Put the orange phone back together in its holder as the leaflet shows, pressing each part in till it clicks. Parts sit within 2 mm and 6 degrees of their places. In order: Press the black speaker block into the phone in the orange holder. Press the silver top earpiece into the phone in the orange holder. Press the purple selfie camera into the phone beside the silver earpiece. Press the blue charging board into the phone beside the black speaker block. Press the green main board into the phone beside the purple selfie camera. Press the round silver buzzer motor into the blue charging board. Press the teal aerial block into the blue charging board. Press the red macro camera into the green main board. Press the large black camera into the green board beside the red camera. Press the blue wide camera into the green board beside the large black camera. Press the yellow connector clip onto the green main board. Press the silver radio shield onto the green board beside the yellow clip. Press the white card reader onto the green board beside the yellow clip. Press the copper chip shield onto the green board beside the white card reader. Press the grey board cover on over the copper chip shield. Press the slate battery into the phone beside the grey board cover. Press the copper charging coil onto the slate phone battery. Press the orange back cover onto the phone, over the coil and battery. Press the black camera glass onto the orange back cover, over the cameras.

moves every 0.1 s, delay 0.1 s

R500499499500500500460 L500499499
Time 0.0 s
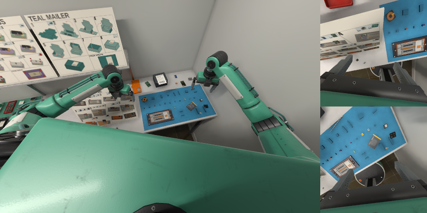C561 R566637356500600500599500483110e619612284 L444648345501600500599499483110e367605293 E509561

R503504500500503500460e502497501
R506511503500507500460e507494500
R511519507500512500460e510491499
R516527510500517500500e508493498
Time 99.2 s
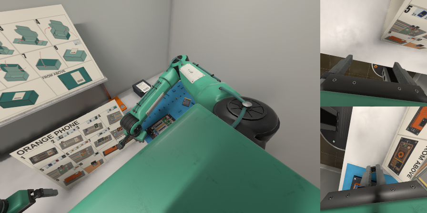C553 R470660305499600500410500543013e531581371 L387637234501600501574499567110e370587142 E458553

R526500527500536500500e546497502
R527500526500536499500
R526499526500536499500
R526499526500536500500
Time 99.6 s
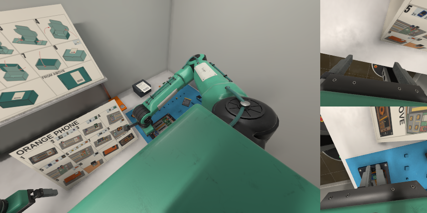C553 R482660318500600499452501588013e557580372 L387637234501600501574499567110e370587142 E458553

R526500526501536500500
R526500527501536500500
R526500527500536500500e541489491
R526500526500535500500e537488490
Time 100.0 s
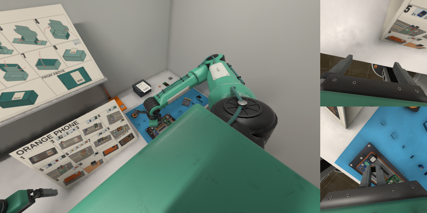C553 R492660329499600500500500600013e572578369 L387637234501600501574499567110e370587142 E458553

R526500526500535500500e535490488
R526501526500535500500e532491487
R524503524501533500500e528492488
R521505520501529500500e521493490
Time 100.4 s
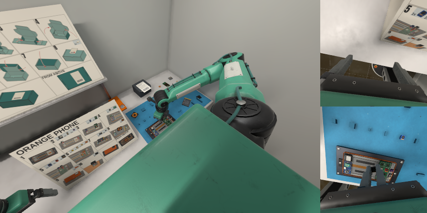C553 R503660341499600500552501585013e588573363 L387637234501600501574499567110e370587142 E458553

R514508514500520500500
R508510507500511500500
R503507503
hold
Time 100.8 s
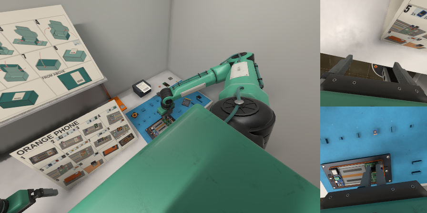C553 R510665348499600500577500564013e594572360 L387637234501600501574499567110e370587142 E458553

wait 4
R500499499
hold
hold
hold
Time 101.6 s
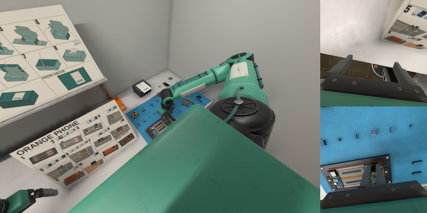C553 R510665348499600500577500564013e594572360 L387637234501600501574499567110e370587142 E458553

R501503499
R501507499
R501508499
R501507500
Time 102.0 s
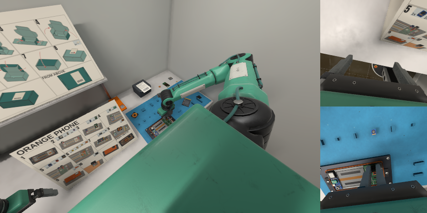C553 R510667347500600500577500564013e594573360 L387637234501600501574499567110e370587142 E458553

R501507499
R501509499
R501510499
R501510499499501500500
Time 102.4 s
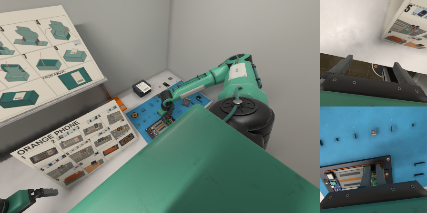C553 R510668348499600501577500564013e593574361 L387637234500600501574499567110e370587143 E458553

hold
hold
R501505499
R501500499
R501499499
